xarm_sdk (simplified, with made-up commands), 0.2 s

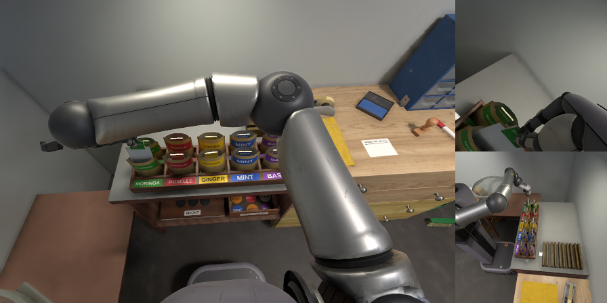R 432 200 185, 1 -2 -100, 100 -7 1, 0, tips 12 33 105, 14 44 106, 5 38 54, -8 35 48. Base. Head -4 57. Camera 121 -5 595, 54 -4 -84, -7 -100 0
arm.set_servo_cartesian([431.5, 199.5, 184.8, 179.5, 1.1, 86.1])
arm.set_gripper_position(0)
arm.move_thumb(12.4, 33.1, 105.2)
arm.move_index(13.7, 44.4, 105.8)
arm.move_middle(5.3, 37.5, 53.8)
arm.move_ring(-8.2, 35.4, 48.5)
base.move(0.0, 0.0, 0.0)
head.move(-4.0, 57.0)

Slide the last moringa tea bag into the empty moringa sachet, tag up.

arm.set_servo_cartesian([432.1, 210.5, 144.8, 179.1, 6.3, 85.6])
arm.set_gripper_position(6)
arm.move_thumb(13.5, 43.5, 101.8)
arm.move_index(16.0, 34.0, 101.9)
arm.move_middle(5.4, 37.5, 53.7)
arm.move_ring(-8.1, 34.7, 49.1)
base.move(0.2, -0.2, 0.0)
